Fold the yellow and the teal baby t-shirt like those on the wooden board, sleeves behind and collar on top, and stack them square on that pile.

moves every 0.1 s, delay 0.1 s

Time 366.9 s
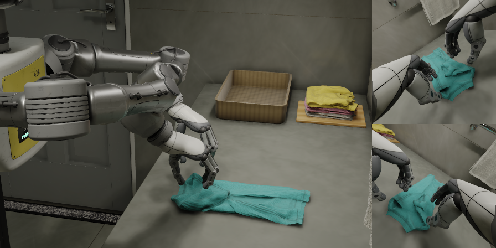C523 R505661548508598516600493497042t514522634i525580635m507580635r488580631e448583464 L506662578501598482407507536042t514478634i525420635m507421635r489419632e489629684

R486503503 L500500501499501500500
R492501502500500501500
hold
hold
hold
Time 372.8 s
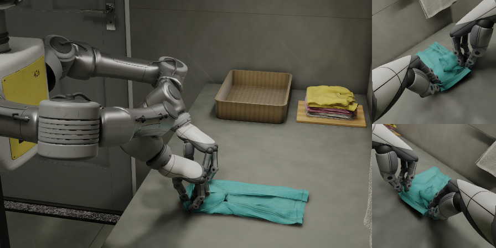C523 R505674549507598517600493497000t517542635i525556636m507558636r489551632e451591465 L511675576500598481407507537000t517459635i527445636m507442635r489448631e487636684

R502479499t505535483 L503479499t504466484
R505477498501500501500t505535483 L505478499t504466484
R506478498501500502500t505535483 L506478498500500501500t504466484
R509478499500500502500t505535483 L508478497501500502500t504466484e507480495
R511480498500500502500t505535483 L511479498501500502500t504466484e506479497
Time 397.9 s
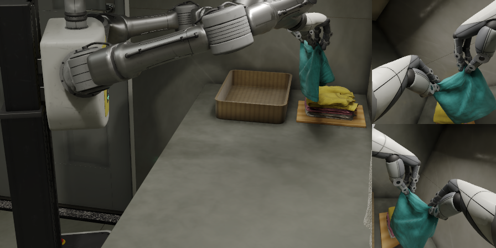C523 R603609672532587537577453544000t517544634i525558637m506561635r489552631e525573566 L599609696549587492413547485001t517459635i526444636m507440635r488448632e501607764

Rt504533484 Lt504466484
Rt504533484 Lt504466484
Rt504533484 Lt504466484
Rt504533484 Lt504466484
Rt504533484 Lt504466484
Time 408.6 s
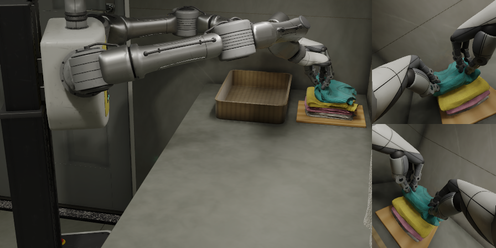C523 R614651700525595519595472513000t517544634i525559637m506561635r489552631e533592613 L619651723524595479406528520001t517459635i526444636m507440635r488448632e499612767

R494507500500500503500t504533484 L494507500501500503500t504466484
R495508499500500503500t504533484 L495507500501500503500t504466484
R496507499500500503500t504533484 L495507500500500503500t504466484
R496506499499500503500t504533484 L496506499500500503500t504466484
R496504499t504533484 L497504499t504466484
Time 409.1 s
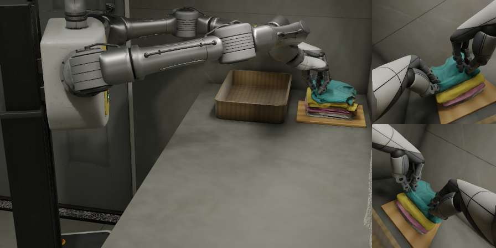C523 R612655700520596519597478513000t517544634i525559637m506561635r489552631e533594613 L617655724518596480405522520001t517459635i526444636m507440635r488448632e499612767

R497502499500500501500t504533484 L497502499501500501500t504466484
Rt504533484 Lt504466484
Rt504533484 Lt504466484m499509496
Rt504533484 L499499499t504466484
Rt504533484 Lt504466484
Rt504533484 Lt504466484
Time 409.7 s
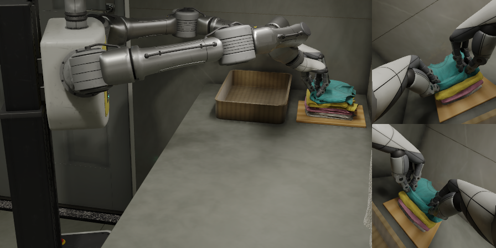C523 R611656700518597518597479513000t517544634i525559637m506561635r489552631e533594613 L616656724517597480404521520001t517459635i526444636m506440635r488448632e499613767

Rt504533484 Lt504466484
Rt504533484 Lt504466484
Rt504533484 Lt504466484
Rt504533484 Lt504466484
Rt504532484 Lt504466484
R498499499t503525489i497484493m500495498r500504500 L498499499t503474488i495516493m500505497r500496500
R497499500500500501500t500504496i499500498m500505499r500511501 L497498499t500494496i499497499m500495499r500486501
R496499500t497486500i500513500m500512501r500516500 L496498499500500501500t498511499i500485499m500487500r500481501
R496498499t497482500i499516499m500513500r500519501 L496498500t497516500i501483498m500486501r500479501
R496498499t497480501i500516499m500510501r500512499 L497498499t497519501i500483498m500489501r500489499
R496498499500500501500t499491500i500507499m500504500r500507500 L497498499500500501500t499509501i500493500m500496501r500495499
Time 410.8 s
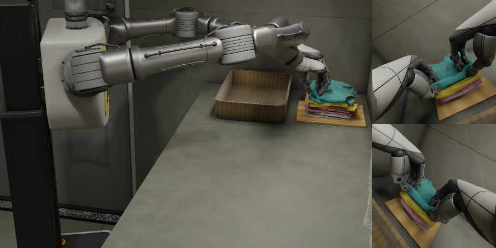C523 R611656700518597518597480513019t516535634i525569636m506571635r489568632e533594613 L615656724516597480404520520020t516466633i525432635m506429635r488430633e498612767

R497498499t500498500i500501500 L496498499t500502500
R497498499500500501500r500501500 L496498500501500501500t500498500i500502501
R496498499 L496499500
R496498499500500501500 L497498499
R497498499 L497498499500500501500
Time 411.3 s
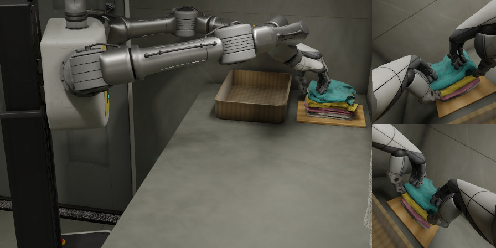C523 R609656701516597518597482514033t515526634i525575636m506575635r489575631e533594613 L614656725515597481404519520032t515473634i525425636m506425636r488425632e498612768

R497498500 L496498500
R497497499 L497496500
R497494499 L498494500
R498491498 L498491500
R497488497 L498488500
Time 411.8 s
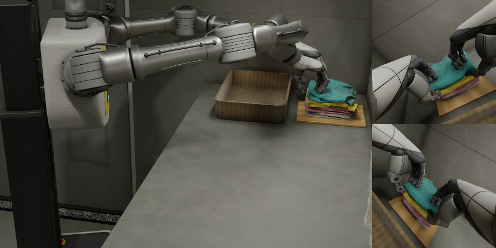C523 R608655701515597518597482514033t515526634i525575635m506575635r489575631e533593613 L613655725514597481404518520032t515473634i525425636m506425636r488425632e497611768

R497486497 L498485500
R497484498e501500501 L497483500e502490497
R497482498e499495501 L497482500
R497482498 L497482500
R497482498 L497482499
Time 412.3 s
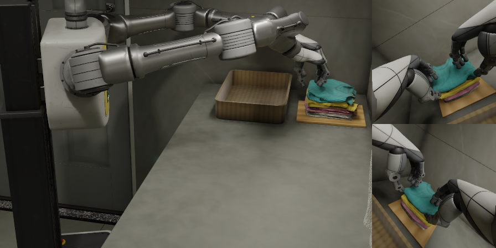C523 R607647700515597518597482514033t515526634i525575635m506575635r489575631e532588611 L612647726514597481404518520032t515473634i525425636m506425636r488425632e496606769

R497483498 L497482498
R497484498 L498484498
R497486498 L498485498
R498489499 L498488498
R498491499 L498491498
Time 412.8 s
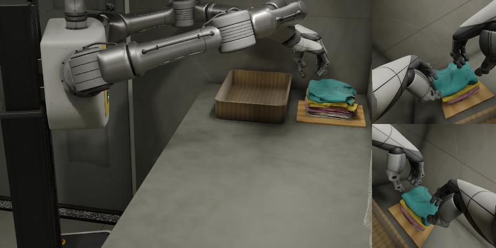C523 R606639700515597518597482514033t515526634i525575635m506575635r489575631e531584610 L612639726514597481404518520032t515473634i525425636m506425636r488425632e496602769

hold
hold
R499499499
hold
Rt500499500i500501500m500501500r500502500 Lt500501500i500499500m500499500r500498500
R501499497t499496500i500505500m500504500r500505500 L501498499500500499500t499505500i500495500m500495500r500495500
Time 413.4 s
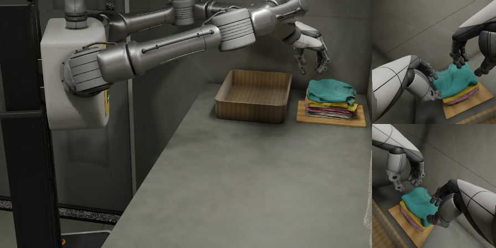C523 R606637700515597518597482514033t515526634i525575636m506575635r489575631e531583610 L612637726514597481404518520032t515473634i525425636m506425636r488425632e496602769

R504499494501499498500r500505500 L505498501500500498500
R508499491502498497500m500503500 L511499502500499497500
R512499488502498495500t500498500 L515500503499498495500
R515500486503498494500 L518500504499497494500
R516501485503497493500 L520500506499497493500
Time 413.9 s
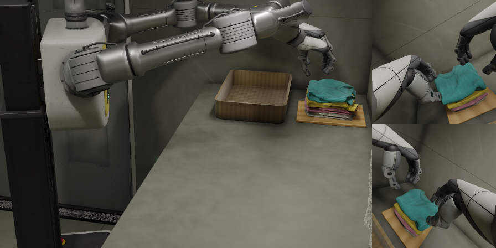C523 R611637696520596520596476516041t514522634i525579636m506579635r489580631e532584607 L618637727519596480404523518042t514478634i525421636m506420636r488420632e498603767

R516501484503497493500 L521500505499497492500e510509486
R515501485504497493500 L520501504499497492500e508509487
R514502486504497493500 L518501503499497492500e509510487
R513502486503497493500 L517502503499497492500e509511488
R513503486503498493500 L516503504499497492500
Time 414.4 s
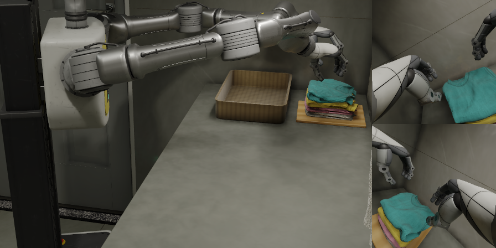C523 R621638689532591528591462520042t514522634i525579636m506579635r489580631e534588597 L631638730534592479408537512042t514478634i525420636m506420636r488420632e503608761

R513503487504498493500 L515503504499497492500
R511503488504497493500 L514504502499497492500
R511504488503497492500 L513505502498496492500
R510508488503497493500 L513507501499497492500
R510511488504496494500 L513511502500497492500
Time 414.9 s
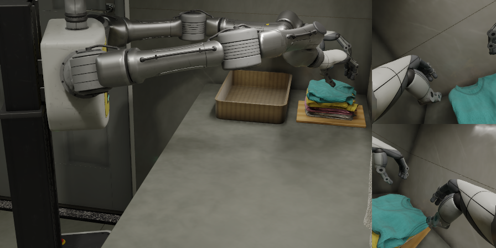C523 R629641683541584535584450521042t514522634i525579636m506579635r489580631e534593591 L640641732548585479414550506042t514478634i525420636m506420636r488420632e506615755

R509516489504496494500 L510515501500497493500
R506519492504497495500 L506518500499497494500
R502518496503498497500 L502518499500498496500
R500516499 L499515498
R499513501500500499500 L497511498500500499500
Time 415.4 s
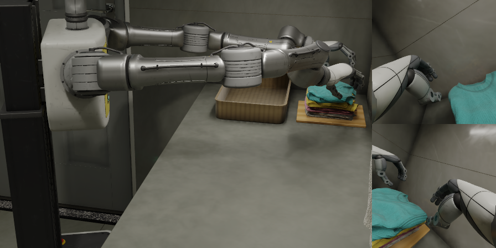C523 R632649680545579542579443523042t514522634i525579636m506579635r489580631e535602587 L644649733555581481418557503042t514478634i525420636m506420636r488420632e507623751

R498509501 L497509497
R498505500 L497505498
hold
hold
hold
hold
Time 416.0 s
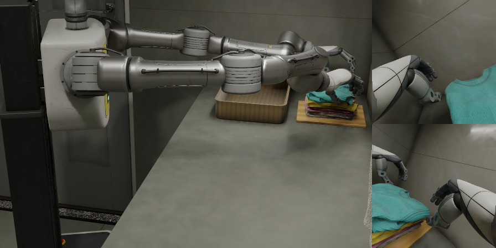C523 R632653680545579542579443523042t514522634i525579636m506579635r489580631e535606588 L644653733556581480418557503042t514478634i525420636m506420636r488420632e507626749

L496499499
R498499500 L495499499
hold
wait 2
R498499501 L497498497
R498499502 L496498497
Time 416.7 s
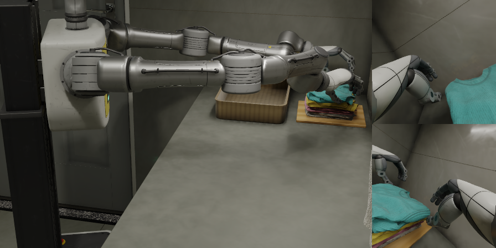C523 R632653680545579542579443523042t514522634i525579636m506579635r489580631e535606588 L644653733556581481418557503042t514478634i525420636m506420636r488420632e507627750

R499499503 L496499497
R499499504 L496499496
R499499505 L496499495
R500499505 L496499495
R500499505 L497499495
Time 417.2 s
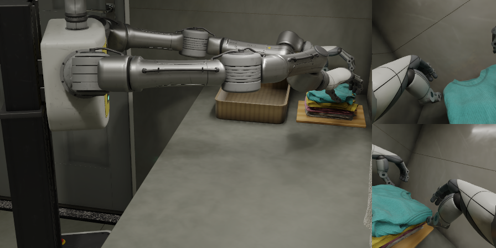C523 R633653683545579542579443523042t514522634i525579636m506579635r489580631e536606591 L643653731556581481418557503042t514478634i525420636m506420636r488420632e506628750

R499499506 L497499495
R499499506 L496499495
R499499505 L496499495
R499499505 L497499495
R500499505 L497498495
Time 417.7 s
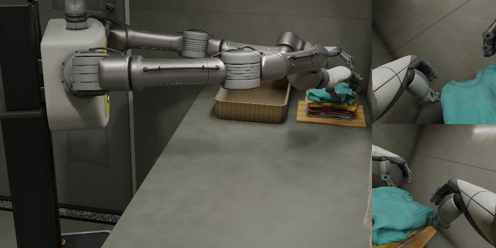C523 R633653686545579542579443523042t514522634i525579636m506579635r489580631e536606594 L643653729556581481418557503042t514478634i525420636m506420636r488420632e506629750

R500499506 L496498495
R499498506 L496498495
R499498505 L497499495
R498499504 L497499495
R498499503 L497499496
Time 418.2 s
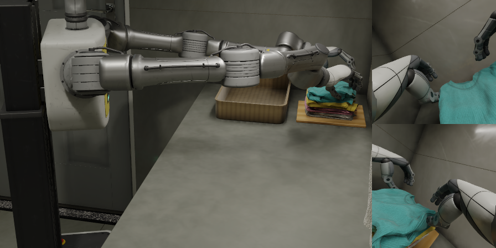C523 R634653689545579542579443523042t514522634i525579636m506579635r489580631e536605599 L643652727556581481418557503042t514478634i525420636m506420636r488420632e506630750

R498499501
R498499500
hold
L498499498
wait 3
L498499499
R497500498
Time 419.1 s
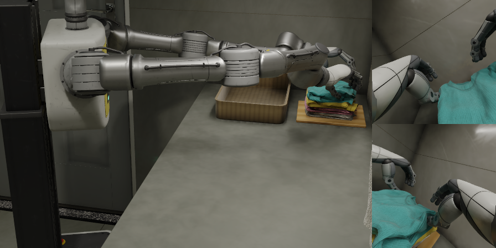C523 R634652690545579542579443523042t514522634i525579636m506579635r489580631e535605600 L642652727556581480418557503042t514478634i525420636m506420636r488420632e506630750

hold
hold
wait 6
R497499496 L499499501
R496499491 L499499504
R495499486 L499498507
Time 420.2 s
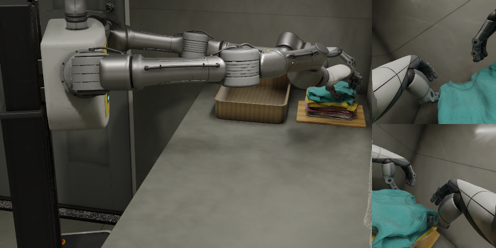C523 R634653689546579542579443523042t514522634i525579636m506579635r489580631e536605598 L643653727556581480418557503042t514478634i525420636m506420636r488420632e506630750

R494498485 L499497509
R494496487 L498494508
R494494490 L497492505
R493487494 L495486502
R493480497 L493480501
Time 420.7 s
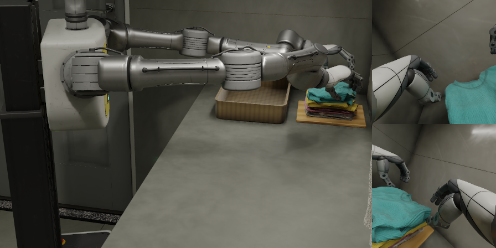C523 R632651683546579542579442523042t514522634i525579636m506579635r489580631e536605591 L643651731556581480418557503042t514478634i525420636m506420636r488420632e506627751

R492477499 L492477500
R491478499499501501500 L491478500500500501500
R490482500498502503500 L489481499501500503500e498483508
R488485501497503504500 L487483499501499504500
R486486502497503504500 L484485498501499505500
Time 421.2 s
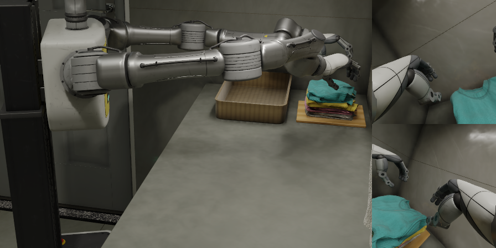C523 R628640683544581539581445522042t514522634i525579636m506579635r489580631e534594588 L639640732554582482417555503042t514478634i525420636m506420636r488420632e504620758

R485486502497503504500 L483486497501500505500
R484486502497503505500e497483506 L482486496501500505500
R483487502497503505500 L480487495501500505500
R482488503497503504500 L480488495501500505500
R483488503497503504500 L481488495501500505500
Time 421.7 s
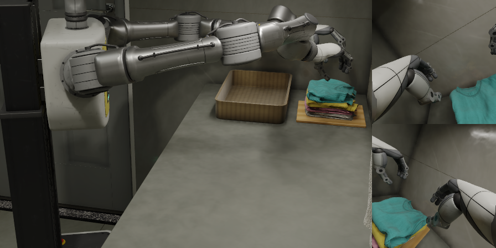C523 R620634684540586532586453520042t514522634i525579636m506579635r489580631e533585589 L630633731546587484412547503042t514478634i525420636m506420636r488420632e499615765

R483489502497503505500 L482489495501500505500
R484488502496503505500 L483489496501500506500
R484489502496503505500 L483489495500500506500
R484489502497503506500 L483488494500500506500
R484490502497503506500 L482489493500500506500
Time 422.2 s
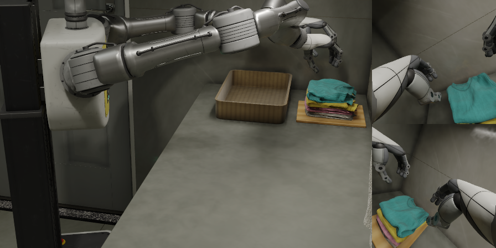C523 R612628685534591525591462517042t514522634i525579636m506579635r489580631e531578591 L621628729538591485408539503042t514478634i525420636m506420636r488420632e496609770

R484490502497503505500 L483490493501500506500
R485492501497503505500 L484491494501500506500
R487492500497503504500 L486492494500501505500
R490494500498502503500 L489494496500501504500
R493496500499501502500 L492496497500500503500e500493499
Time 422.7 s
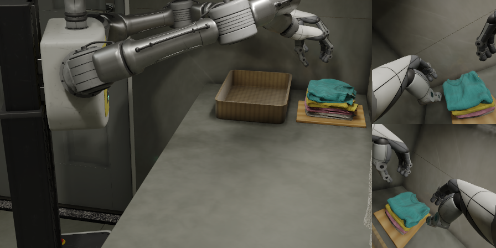C523 R605624686527594519594470514042t514522634i525579636m506579635r489580631e530574594 L613624726529594485405530503042t514478634i525420636m506420636r488420632e495605771

R496498500
L498498498
hold
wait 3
L500499499
R500498499
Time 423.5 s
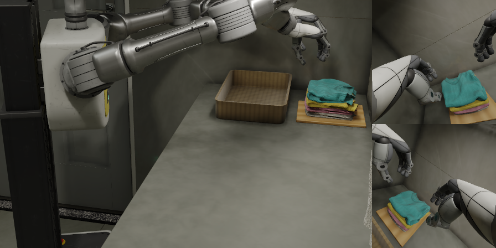C523 R603624686526595518595472513042t514522634i525579636m506579635r489580631e529573594 L611623726527595485404528503042t514478634i525420636m506420636r488420632e494602772

L500499499
hold
hold
hold
hold
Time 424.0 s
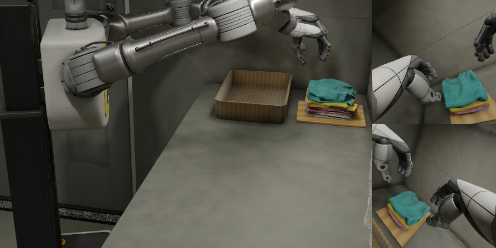C523 R603624686526595518595472513042t514522634i525579636m506579635r489580631e529573594 L612623726527595485404528503042t514478634i525420636m506420636r488420632e494602772

hold
hold
hold
hold
hold
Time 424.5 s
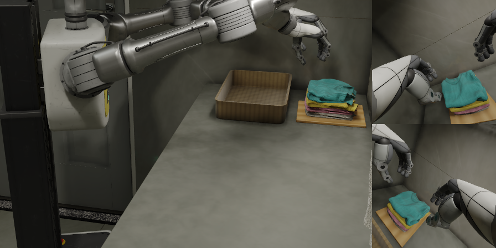C523 R603624686526595518595472513042t514522634i525579636m506579635r489580631e529573594 L612623726527595485404528503042t514478634i525420636m506420636r488420632e494602772

done
